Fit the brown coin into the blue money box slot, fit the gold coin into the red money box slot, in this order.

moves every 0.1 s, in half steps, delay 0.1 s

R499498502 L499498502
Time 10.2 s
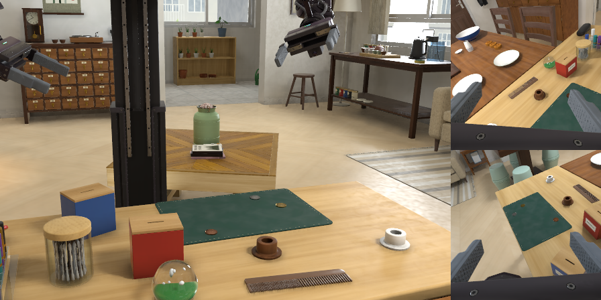C515 R416534494590543506499516401110e318467549 L542521520470533411415534541110e569425596

B501496500
B504487500
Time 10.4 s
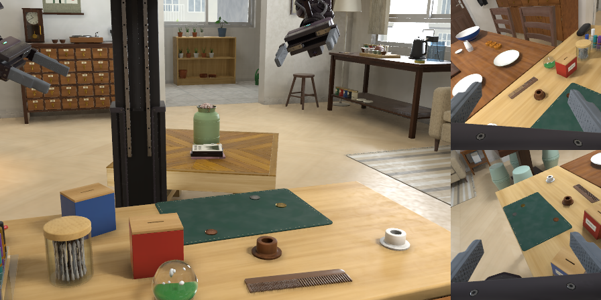C515 R416534494590543506499516401110e318467549 L542521520470534411415534541110e569425596

B509474500
B513462500
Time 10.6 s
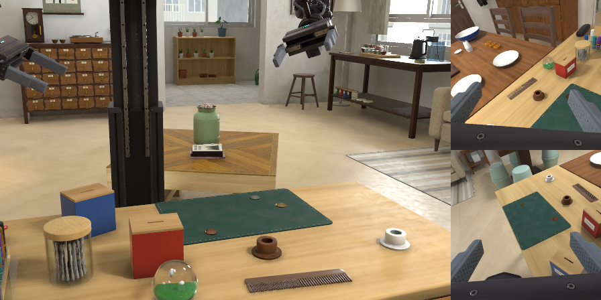C515 R414533493590544506499516401110e315467548 L540522519470533411415534541110e567425595

B516453500
B517447500
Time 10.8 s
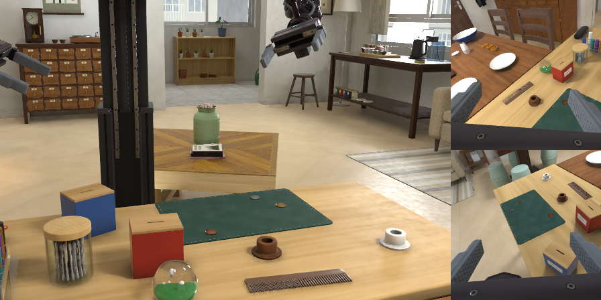C515 R405533488590544506498516401110e308467544 L531522514470533411415534541110e560425591

B518444499
B518445499
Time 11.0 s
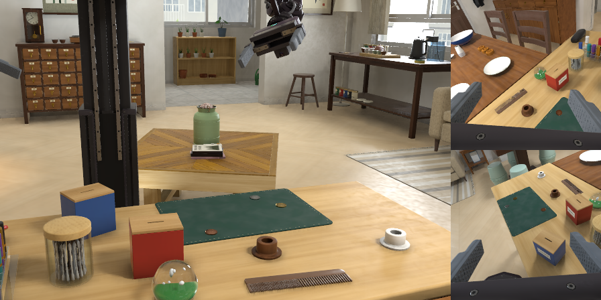C515 R392534482590543506498516401110e297467538 L518521507470534411416534541110e549425586

B517449500
B514457500
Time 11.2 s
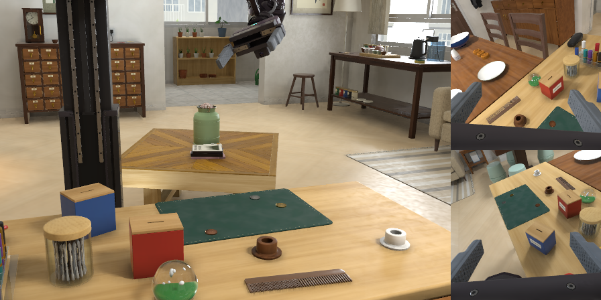C515 R381534476590543506498516401110e285467532 L507521501470534411416534541110e537425579

B511467500
R505498505 B507478500
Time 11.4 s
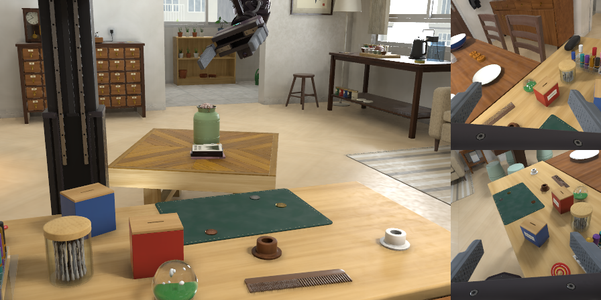C515 R372534471590543506498516401110e276467527 L498521497470534411416534541110e528425574

L508502506 B503490500
hold
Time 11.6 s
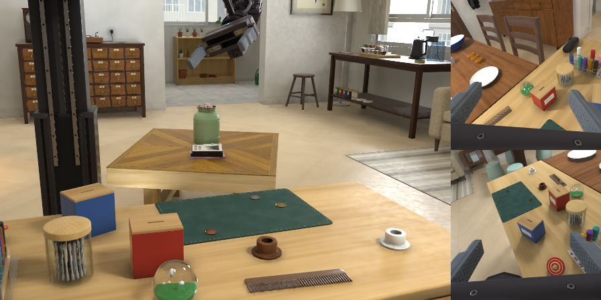C515 R368534469590543506498516401110e271467525 L494521495470534411416534541110e523425572

hold
hold
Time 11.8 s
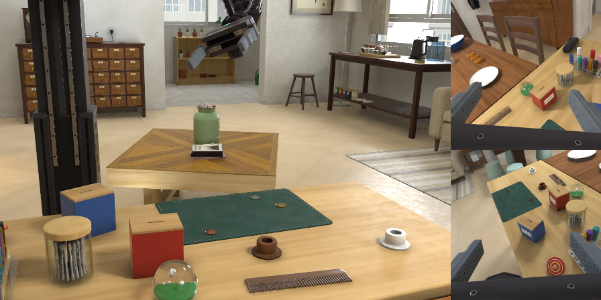C515 R369534470590543506498516401110e270467525 L495521495470534411415534541110e522425571

hold
hold
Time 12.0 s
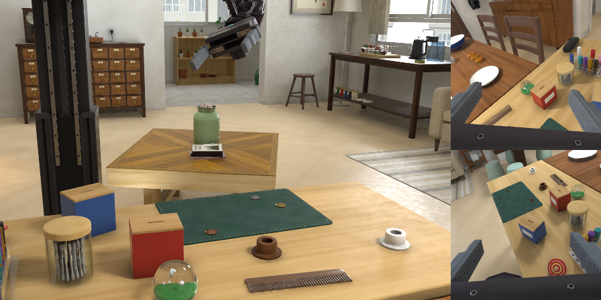C515 R370533471590544505498516401110e271467525 L496522496470533411415534541110e522425572

hold
hold
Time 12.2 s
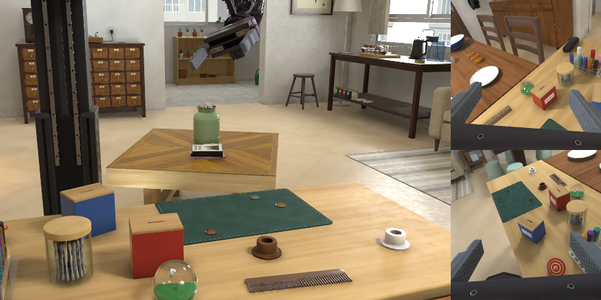C515 R369534470590543506498516401110e271467525 L495521495470534411416534541110e522425572

hold
hold
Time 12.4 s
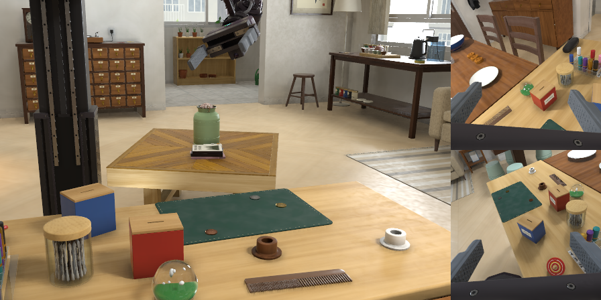C515 R369534470590543506498516401110e271467525 L495521495470534411416534541110e522425572

L498524494502494501487
L495554483507488504461
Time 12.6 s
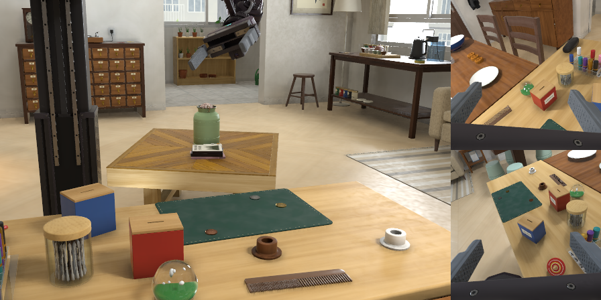C515 R369534470590543506498516401110e271467525 L495522495471534411415534541110e522425572

L494584472512480507500
L493606467517470510460
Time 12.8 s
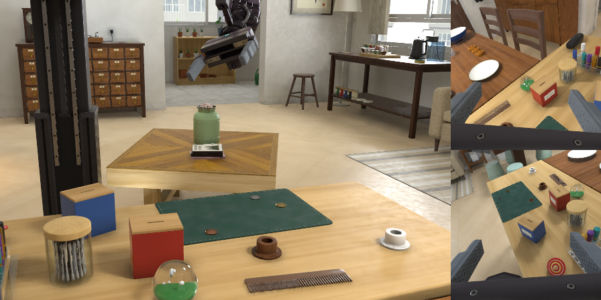C515 R369534470590543505498516401110e271467525 L495530492475536410412531537108e523430571

L493616467520464513460
L494618471521462515460
